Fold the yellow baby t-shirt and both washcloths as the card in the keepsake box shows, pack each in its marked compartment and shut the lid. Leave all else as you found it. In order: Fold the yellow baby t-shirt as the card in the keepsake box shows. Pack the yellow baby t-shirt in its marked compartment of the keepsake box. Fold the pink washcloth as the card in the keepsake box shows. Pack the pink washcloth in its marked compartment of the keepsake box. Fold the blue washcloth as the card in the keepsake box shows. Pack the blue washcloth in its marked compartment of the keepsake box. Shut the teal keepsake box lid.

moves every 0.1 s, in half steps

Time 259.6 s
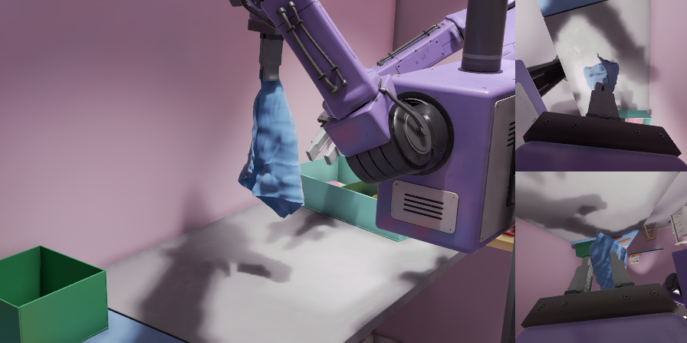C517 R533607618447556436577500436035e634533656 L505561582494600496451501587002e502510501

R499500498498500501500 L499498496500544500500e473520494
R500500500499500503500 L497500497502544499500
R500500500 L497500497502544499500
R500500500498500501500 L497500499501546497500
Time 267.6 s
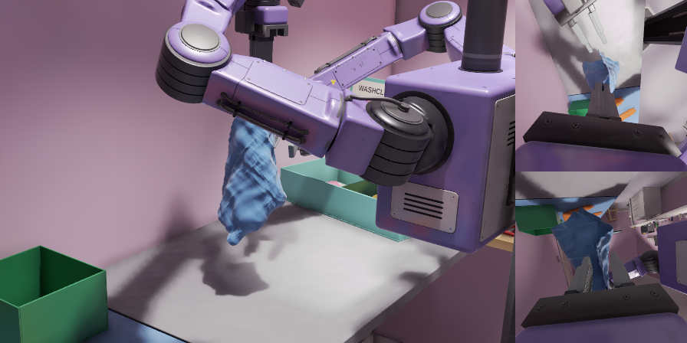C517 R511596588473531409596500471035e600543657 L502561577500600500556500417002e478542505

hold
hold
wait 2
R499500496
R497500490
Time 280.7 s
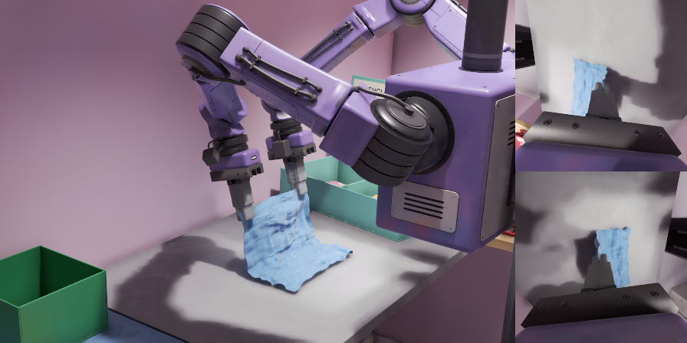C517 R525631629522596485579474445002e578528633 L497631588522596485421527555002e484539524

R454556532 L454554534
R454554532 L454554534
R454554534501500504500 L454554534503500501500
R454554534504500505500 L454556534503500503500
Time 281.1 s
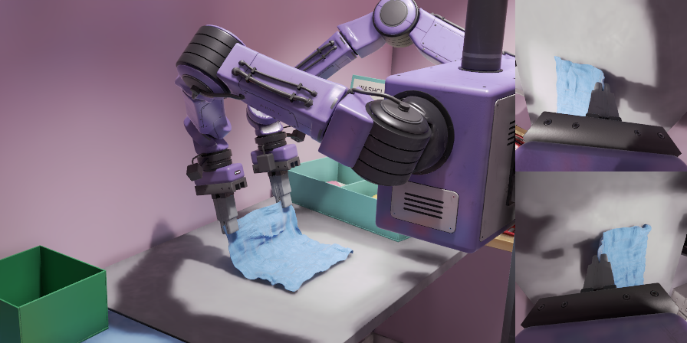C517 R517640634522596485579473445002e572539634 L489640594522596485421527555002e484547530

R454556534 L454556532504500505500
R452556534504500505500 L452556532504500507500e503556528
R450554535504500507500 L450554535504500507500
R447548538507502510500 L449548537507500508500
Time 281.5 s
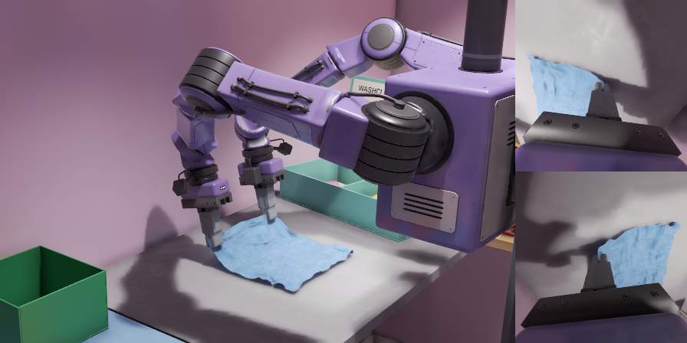C517 R508650641519597487580476445002e567551634 L480650600519597487420523555002e484556535

R447542538508502512500 L447540538508500512500
R452530534508500512500 L452530534508500512500
R462520527507500510500 L462520527507500510500
R476510516 L476510516
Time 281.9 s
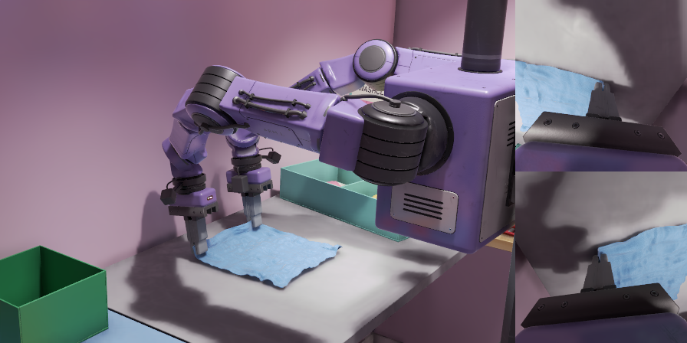C517 R501656646514598490581483444002e563561632 L472656605514598490419517556002e486563540

L488504508504500505500
hold
hold
hold
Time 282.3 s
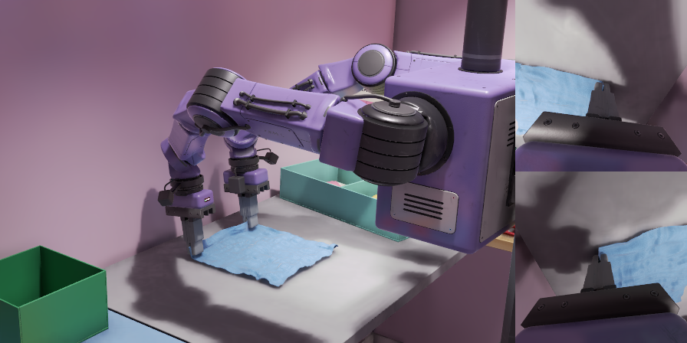C517 R498657647512599492581485443002e563563631 L470657607512599492419514556002e486563540

hold
R500500500e505506509
Re512512519
Re519518527
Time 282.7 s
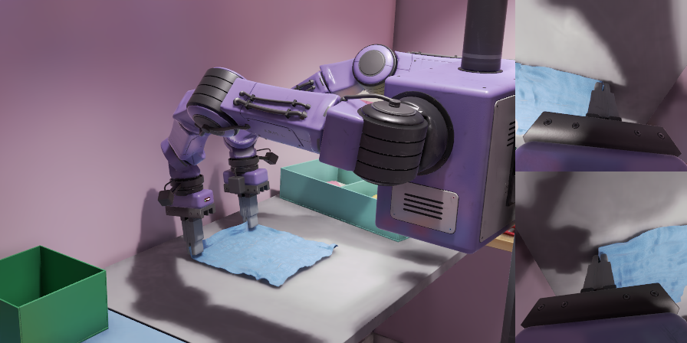C517 R498657647512599492581485443002e564563633 L470657607511599492418514556002e486563540

Re519520527
Re519524527
R502490499503500503500 L503490497501500502500
R507478496504500507500 L509478495504500505500
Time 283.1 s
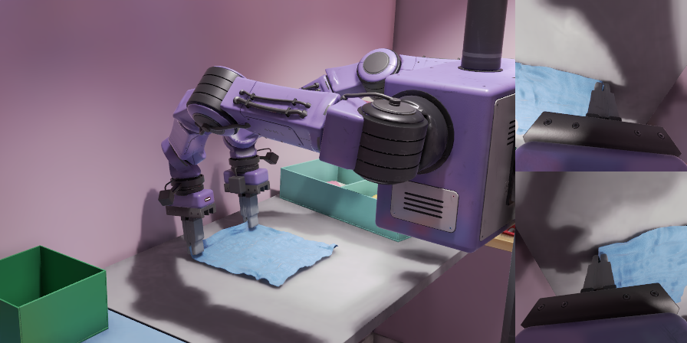C517 R499656647511599492581486443002e567567637 L470656607511599492418514556002e486563540

R513460489507500510500e534442533 L515460489507500508500
R524448484508500512500e541418531 L524448484508500512500
R532442477509500514500e547410529 L531444478509500514500
R539444473509500516500e549406522 L538446475509500516500e497422459
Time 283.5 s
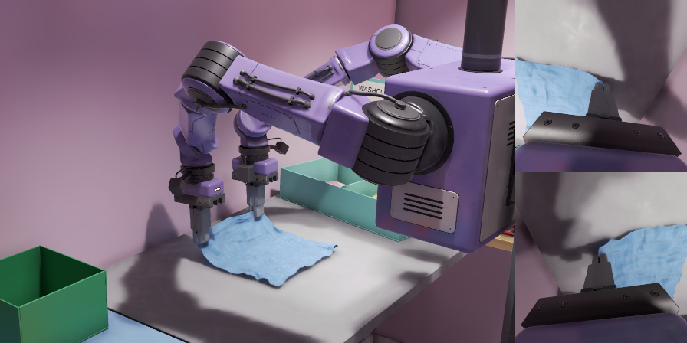C517 R502648645504600497582495443002e573555642 L474648604504600497418505557002e485552535

R546452468509500514500e552414517 L545454469511500515500
R548458466509500514500e549420509 L550458467511500513500
R553464464511500513500e547424504 L553464464511500513500
R555470461511500513500e545428496 L553470464509500514500
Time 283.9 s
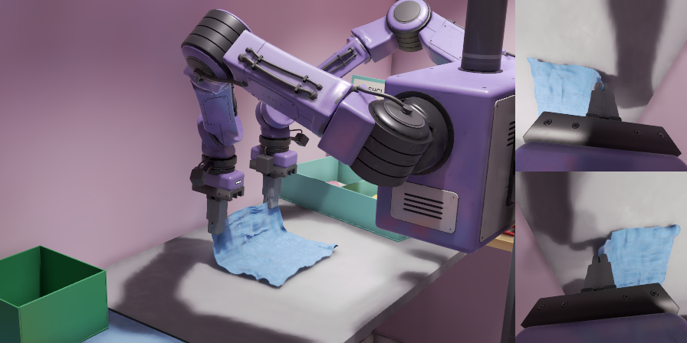C517 R510641639495600503582506443002e581541645 L482642599495600503418494557002e486540529

R557480461509500514500e539432490 L555480461509500514500
R559488460509500514500e534438483 L557490461509500514500
R559496460508500512500 L559496460509500514500
R558500458508500512500 L559502460509500514500
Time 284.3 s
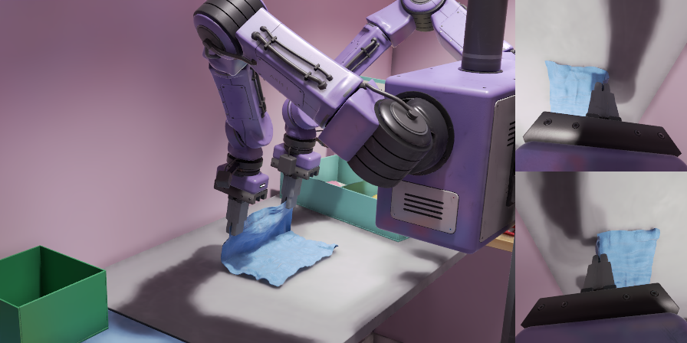C517 R520639633487599508581516443002e587530642 L492640592487599508419484556002e491530526

R559508460508500512500 L559508460508500512500
R557514461511500513500 L557516461508500512500
R555524463511500513500e479450427 L557524461509500514500e560462537
R553530464511500513500e463456411 L553530462509500514500
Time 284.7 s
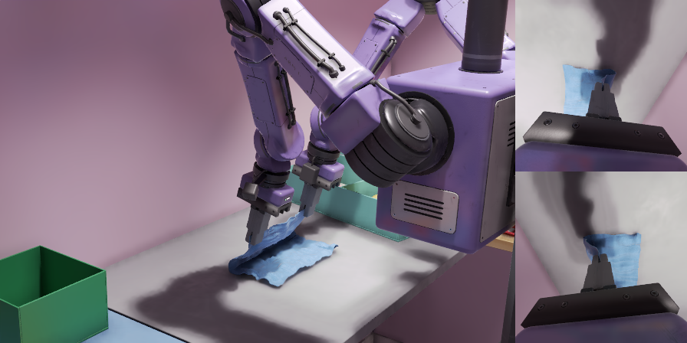C517 R529642627479597514579525445002e587521633 L501643586479597513420475555002e499522530

R552538466511500513500e459476425 L550538465511500513500
R550544467511500513500e470504472 L545544469511500513500
R543550471509500514500e482538529 L539552473511500515500
R534554474509500516500e487562565 L535556478511500515500
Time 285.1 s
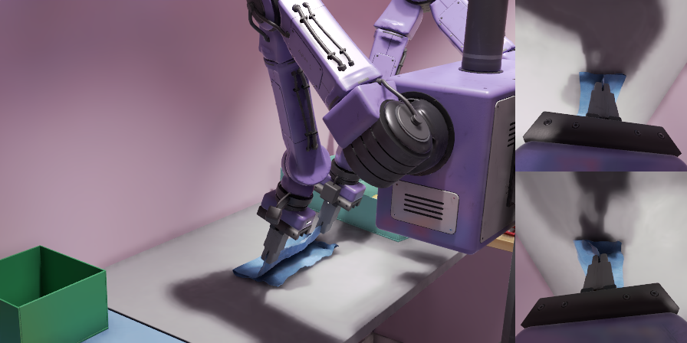C517 R537648622473594519578533446002e582520627 L508649581472594518423467554002e509521540

R522550482507500517500e487566565 L529552484511500513500
R513542487507500515500 L520542491507500510500
R506526492 L511526494506500506500
L505512496
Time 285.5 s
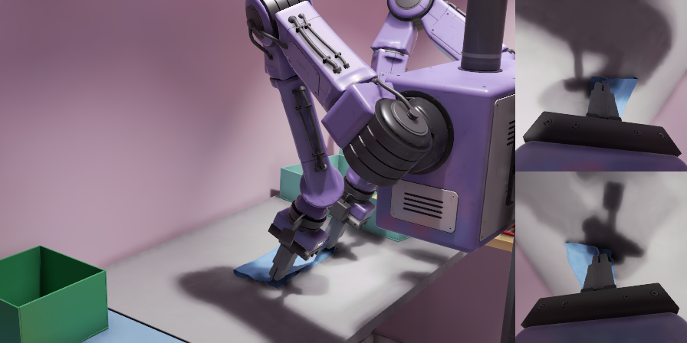C517 R540656620466591523575541448002e580529635 L512656579466591522425459552002e509528547

hold
hold
hold
R500500500501500502514 L500500500500498500514
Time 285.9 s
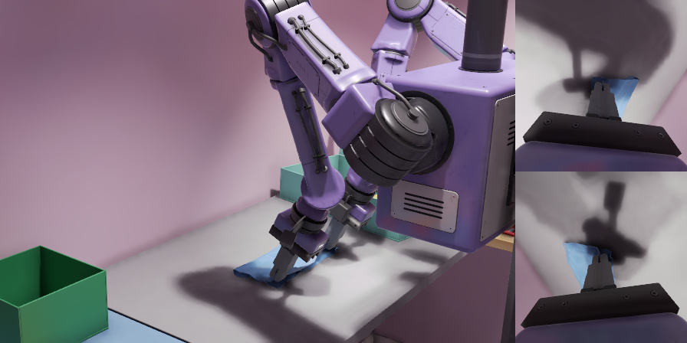C517 R540656619465591523574542448004e579530636 L512657579465591523425458552002e508528547

hold
hold
hold
hold
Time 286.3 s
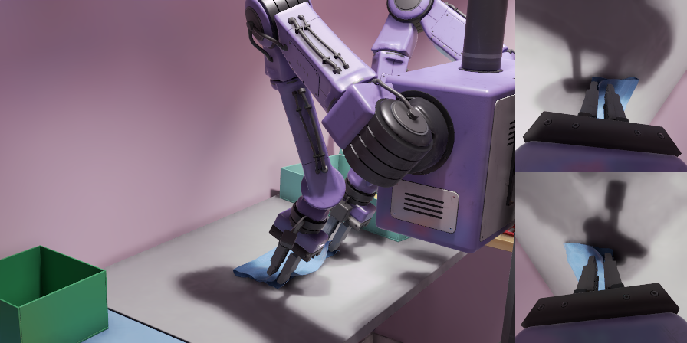C517 R540656619465591523574542448016e580530636 L512657579465591523425458551016e508528547

hold
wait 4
R509500495496500493500 L506500494496502495500
R515500489491500486500 L515502489492502488500
R526500483486498475500 L524500482485502480500
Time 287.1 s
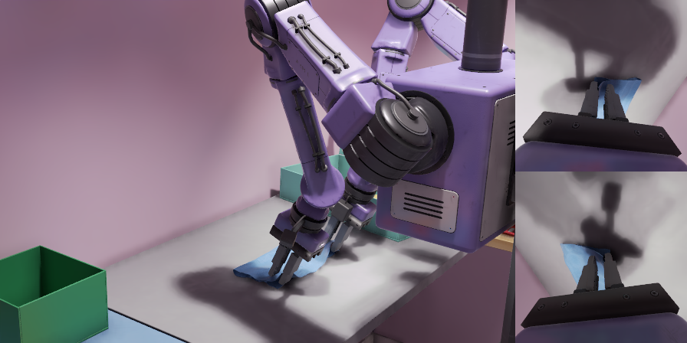C517 R541656619467592522575539447016e579529635 L513657579467592521424461552016e508528546

R531496478481498468504 L531498478481502473504
R532490477481500466500 L531490478480502471500
R527484481480500471500e487452414 L529484480480500471500
R520478483482506476503e504466455 L523478486483504474503e493478471
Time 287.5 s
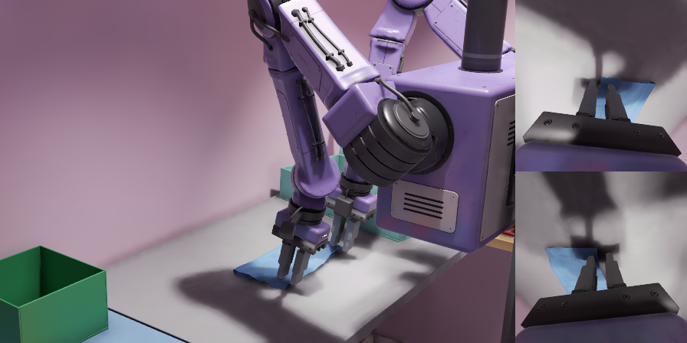C517 R547655615487599511581517444023e577521623 L518655574484598510420481556023e509524544

R511476488484516484500e524484509 L517476493485514480500
R506476492486526488504e534494540 L507474502489526485504
R505478496489534491500e534500546 L496472508491536490500
R503478501491540492504 L488472514491540492504
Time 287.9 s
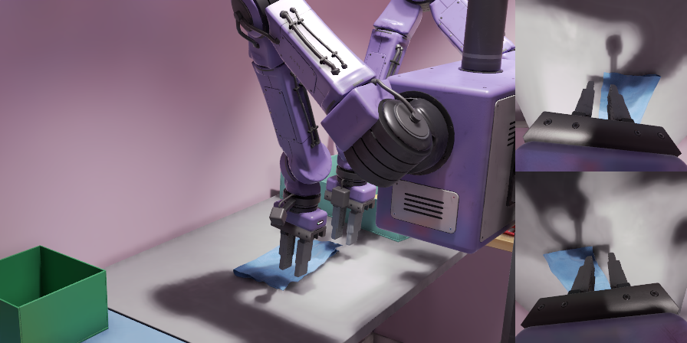C517 R548651614494600505575508434027e581519625 L519652575493600505425491566027e503523537

R501478502494542494500 L481472519494542494500
R497480503494542494504 L474472525494542494504
R492482509494542494500 L465470534494544496500
R491484511494540494500 L460472538494540496500
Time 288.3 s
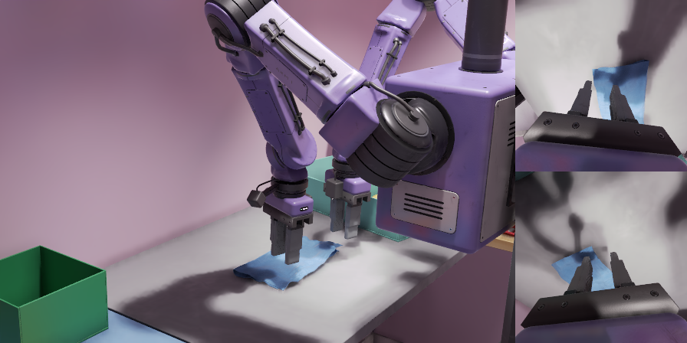C517 R547647615499600502554502416035e585519629 L514646579498600502446497584035e494527529

R491486511494532496500 L464478537494534496500
R492490509495522497500 L471484528495524497500
R495494504497512499500 L482490516497514499500
R498498501500506500503 L492496507500506500503
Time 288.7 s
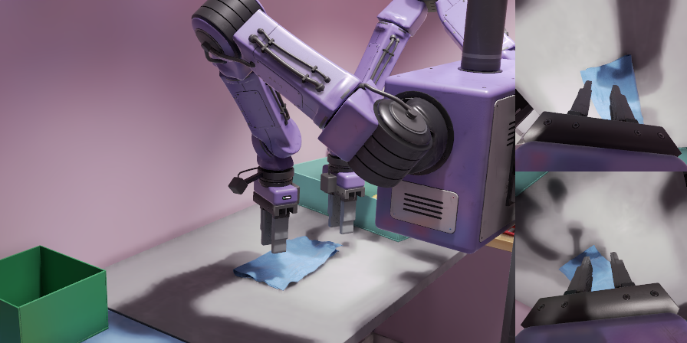C517 R546646616500600499543499410035e587519632 L510644584500600500458500591035e490530526

R500500500500502500500
hold
hold
hold
hold
